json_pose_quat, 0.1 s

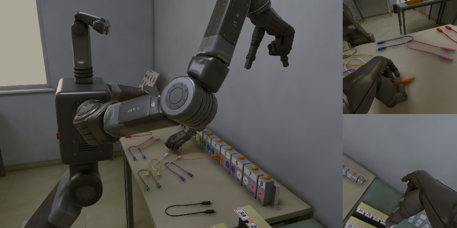R 451 -405 570, 0 0 -100, 100 0 0, 72, tips 15 -12 123, 15 106 124, 6 44 74, -10 40 66, -21 39 60. L 455 324 15, -3 47 -88, 100 6 -1, 9, tips 18 -30 106, 18 -64 107, 6 -43 73, -10 -40 66, -22 -39 59. Base. Camera -16 -982 652, 32 90 -30, 94 -33 1
{"right": {"position": [0.451, -0.405, 0.570], "rotation": [0.001, 0.707, 0.707, 0.001], "gripper": 0.072, "thumb": [0.015, -0.012, 0.123], "index": [0.015, 0.106, 0.124], "middle": [0.006, 0.044, 0.074], "ring": [-0.010, 0.040, 0.066], "little": [-0.021, 0.039, 0.060]}, "left": {"position": [0.455, 0.324, 0.015], "rotation": [0.178, -0.667, -0.705, -0.163], "gripper": 0.009, "thumb": [0.018, -0.030, 0.106], "index": [0.018, -0.064, 0.107], "middle": [0.006, -0.043, 0.073], "ring": [-0.010, -0.040, 0.066], "little": [-0.022, -0.039, 0.059]}, "base": [0.000, 0.000, 0.000]}

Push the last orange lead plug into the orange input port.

{"right": {"rotation": [0.002, 0.707, 0.707, 0.001], "middle": [0.006, 0.043, 0.075], "ring": [-0.009, 0.040, 0.067], "little": [-0.021, 0.040, 0.060]}, "left": {"position": [0.451, 0.325, 0.000], "rotation": [0.177, -0.666, -0.706, -0.164], "gripper": 0.007, "thumb": [0.018, -0.031, 0.106], "index": [0.018, -0.062, 0.107], "middle": [0.006, -0.044, 0.074], "ring": [-0.011, -0.040, 0.066], "little": [-0.021, -0.039, 0.060]}}
